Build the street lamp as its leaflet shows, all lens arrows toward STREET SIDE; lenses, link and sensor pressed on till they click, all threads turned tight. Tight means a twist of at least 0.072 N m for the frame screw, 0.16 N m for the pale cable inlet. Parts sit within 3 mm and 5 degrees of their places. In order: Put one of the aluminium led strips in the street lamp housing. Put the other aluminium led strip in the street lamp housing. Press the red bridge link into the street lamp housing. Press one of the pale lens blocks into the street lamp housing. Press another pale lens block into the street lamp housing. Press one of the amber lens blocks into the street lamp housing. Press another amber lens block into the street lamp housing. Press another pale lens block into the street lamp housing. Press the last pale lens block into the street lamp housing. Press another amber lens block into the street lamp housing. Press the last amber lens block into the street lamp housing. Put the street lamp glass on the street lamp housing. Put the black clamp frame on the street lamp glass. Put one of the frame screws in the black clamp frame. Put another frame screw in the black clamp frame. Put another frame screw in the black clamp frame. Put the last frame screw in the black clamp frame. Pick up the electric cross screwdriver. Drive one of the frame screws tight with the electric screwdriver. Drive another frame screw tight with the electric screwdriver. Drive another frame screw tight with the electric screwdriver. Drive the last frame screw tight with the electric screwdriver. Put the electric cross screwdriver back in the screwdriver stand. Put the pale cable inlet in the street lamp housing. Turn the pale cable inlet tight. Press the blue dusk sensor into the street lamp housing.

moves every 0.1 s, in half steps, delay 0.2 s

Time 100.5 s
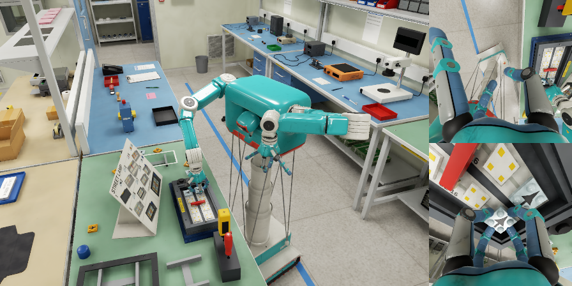C532 R474752549506599509471493596034t500476623i524500623m500523623r477500622e461671610 L547689506500600500443500418022t500518623i595500610m500482624r404500608e618633488

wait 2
R502498501
Rt500513495i481500492m499480491r518500492
Rt500505499i493500498m500493498r507500498
Rt500499500i501500500m500501500r499500500
Rt500498500i502500500m500502500r498500500
Rt500497500i503500500m500503500r497500500
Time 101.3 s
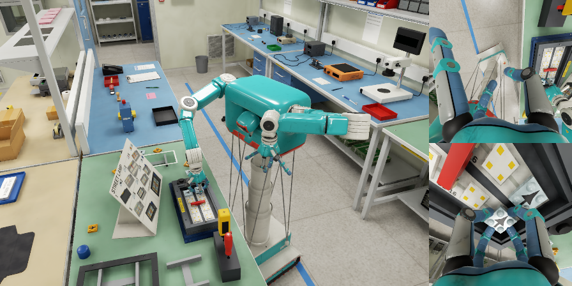C532 R474752550506599509471493596034t500476623i524500623m500523623r477500623e460671611 L547689506500600500443500418022t500518623i595500610m500482624r404500608e618633488

Rr497500500
Rt500498499r496500500
Rt500500499m500503500
Rr495500501
Ri501500499r495500501
